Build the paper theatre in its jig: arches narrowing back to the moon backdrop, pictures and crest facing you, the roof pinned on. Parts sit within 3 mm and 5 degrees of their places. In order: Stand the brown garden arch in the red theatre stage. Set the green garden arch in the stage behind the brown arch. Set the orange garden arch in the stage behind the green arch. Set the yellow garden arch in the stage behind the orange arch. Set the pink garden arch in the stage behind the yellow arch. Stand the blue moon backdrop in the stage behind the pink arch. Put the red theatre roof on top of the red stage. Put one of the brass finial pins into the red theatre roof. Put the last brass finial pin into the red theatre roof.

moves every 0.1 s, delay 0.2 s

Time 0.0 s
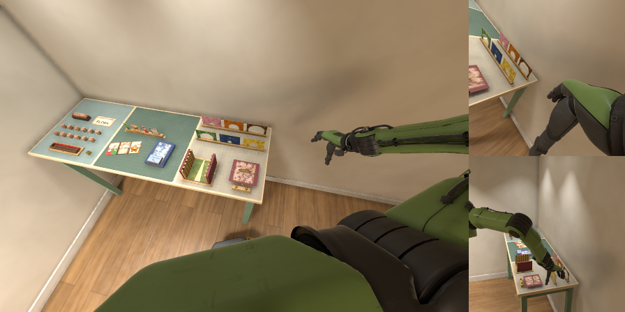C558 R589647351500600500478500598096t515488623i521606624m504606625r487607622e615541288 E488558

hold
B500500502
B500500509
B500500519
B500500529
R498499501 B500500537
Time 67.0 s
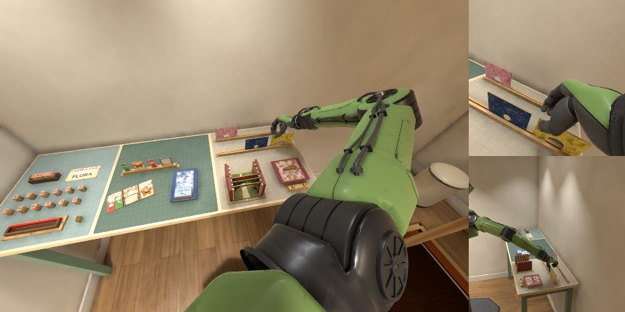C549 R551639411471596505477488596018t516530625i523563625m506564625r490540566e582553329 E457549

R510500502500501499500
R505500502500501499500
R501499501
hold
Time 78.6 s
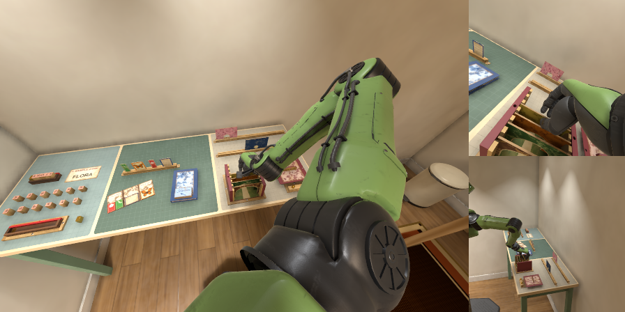C549 R508642353486599506481491598009t515536623i524560625m506560625r490540566e568543338 E457549

Rt499489503
R501499498
R501496498501500500500t500489503
R500492497503500501500t500488502
R500489497504500501500
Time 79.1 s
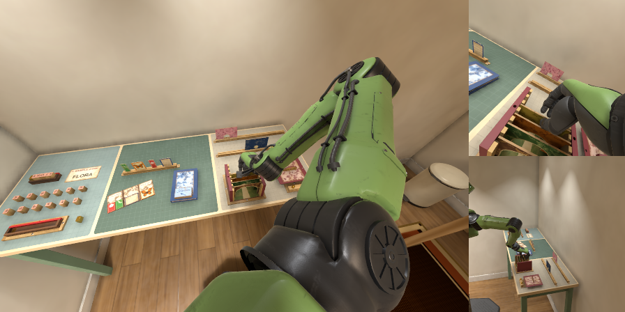C549 R508642354486599506481491598010t515535624i524560625m506560625r490540566e568543338 E457549

R498487501505500501500t500490500i500503500m500504500
R492485510505499501500t500493500
R485485521504499503500t500495499
R482486532504499504500t500505499
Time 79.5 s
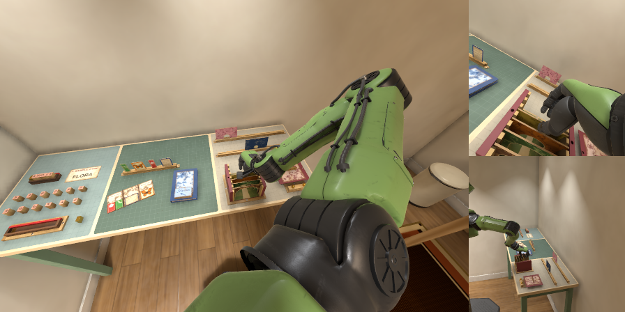C549 R507638354485598511481486597020t515526626i524561625m506561625r490540566e575546334 E457549

R482486539504498504500t500508499
R484487544503498503500t500508499
R486488547502498503500
R487488549
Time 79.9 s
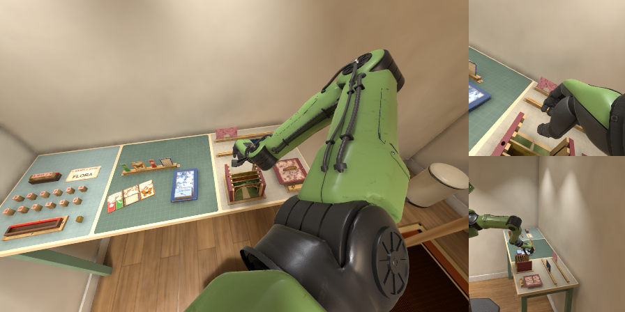C549 R501632366480597517480479596023t515526625i524563625m506564625r490540566e567538338 E457549

R488488550501499502500t500501500
R490488550
R490487550500499500500
R491487549499500500500
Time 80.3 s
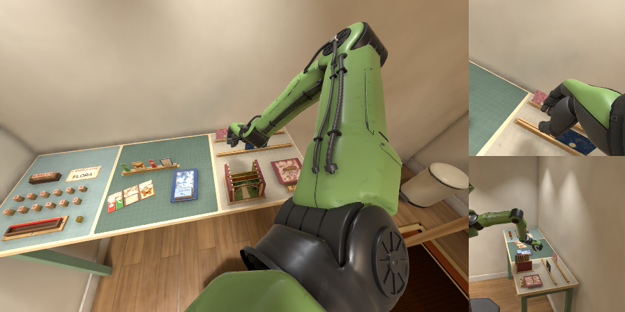C549 R494627386476596518478477595019t515530624i524563625m506564625r490540566e553529342 E457549

R490486549499501500500
R490485549499501499500
R491485546499501499500
R493487537499501499500
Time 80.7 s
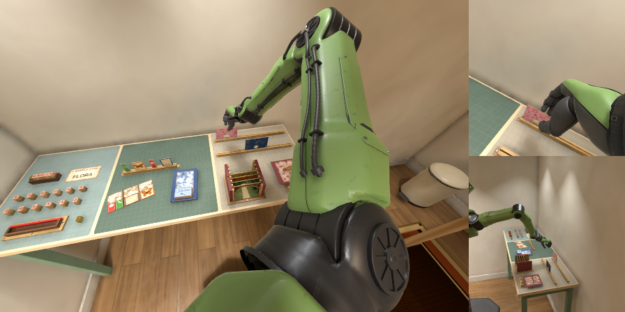C549 R490622408476596516478478595019t515530624i524563625m506564625r490540566e540524344 E457549

R494490528499501499500
R496493517
R498496509501501500500
hold
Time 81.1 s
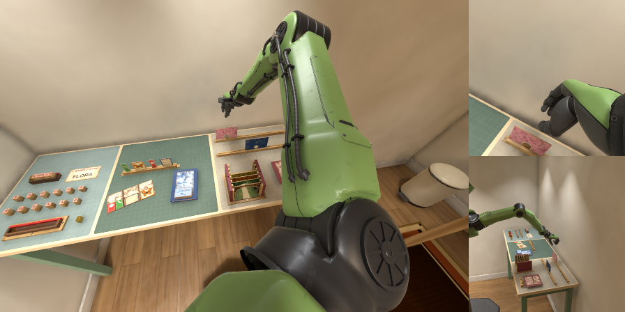C549 R487616424478597514479481596019t515530624i524563625m506564625r490540566e528526346 E457549

hold
R500500500500500500500
hold
hold
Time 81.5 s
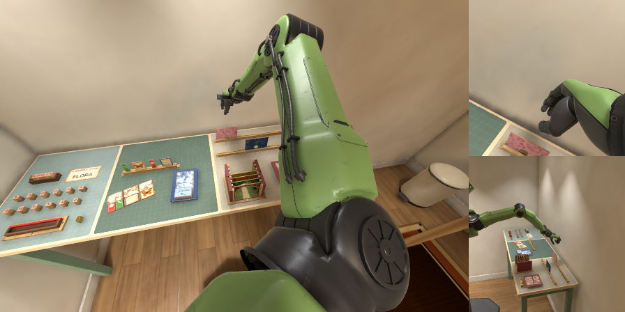C549 R486615426478596515480481596019t515530624i524563625m506564625r490540566e527527346 E457549

R500501499
R500505499e500505500
R500513500e500513500
R500521501e500521500
R500527501e498525501
